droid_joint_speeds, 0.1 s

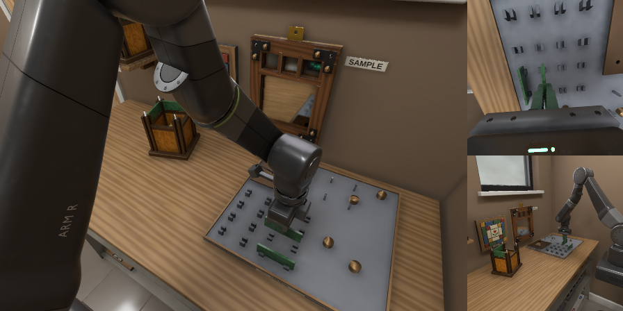R joints 14 49 90 0 41 -102, 522 -179 76, 0 0 -100, 100 -3 0, 5. Torso joints 521. Base. Camera 187 -252 596, 64 40 -66, 51 -86 -3

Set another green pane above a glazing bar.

[-0.45, -0.21, -0.11, -0.01, 0.32, 1.02, 1.00, 0.000, 0.000, 0.000, 0.00]
